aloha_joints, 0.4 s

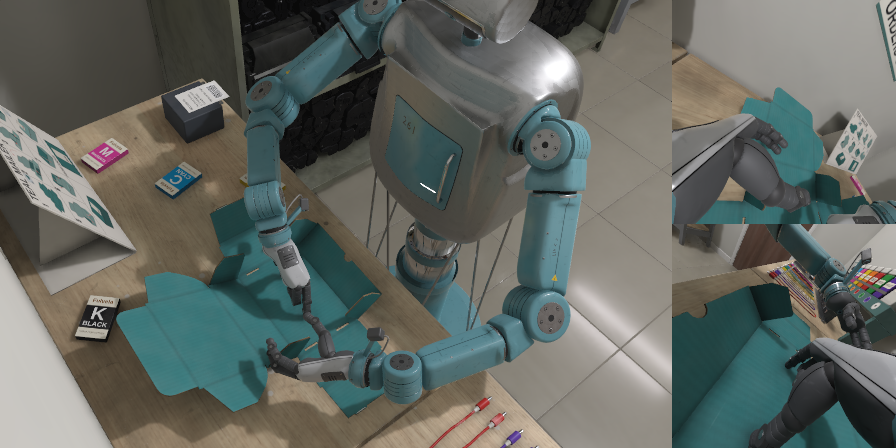R joints 62 15 -70 79 72 -58 -26, 480 38 14, 1 1 -100, 18 98 2, 68, tips 16 -11 122, 15 100 125, 6 43 74. L joints 37 35 -30 76 111 -45 25, 570 152 112, -8 -99 -13, -97 4 26, 65, tips 15 -7 125, 21 -87 125, 5 -87 126. Torso joints 349. Base. Camera 919 648 1169, -42 -48 -77, -79 61 5
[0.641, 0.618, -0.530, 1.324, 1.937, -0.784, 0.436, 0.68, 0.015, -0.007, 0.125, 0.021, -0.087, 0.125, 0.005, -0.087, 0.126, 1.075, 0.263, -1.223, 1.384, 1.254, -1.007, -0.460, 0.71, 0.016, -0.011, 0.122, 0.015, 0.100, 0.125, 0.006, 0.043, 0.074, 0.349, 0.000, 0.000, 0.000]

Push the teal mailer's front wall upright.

[0.582, 0.627, -0.537, 1.357, 1.951, -0.743, 0.401, 0.69, 0.015, -0.006, 0.125, 0.021, -0.087, 0.125, 0.004, -0.087, 0.126, 1.063, 0.264, -1.231, 1.369, 1.241, -1.001, -0.457, 0.55, 0.019, -0.008, 0.122, 0.014, 0.089, 0.127, 0.006, 0.043, 0.074, 0.347, 0.000, 0.000, 0.000]
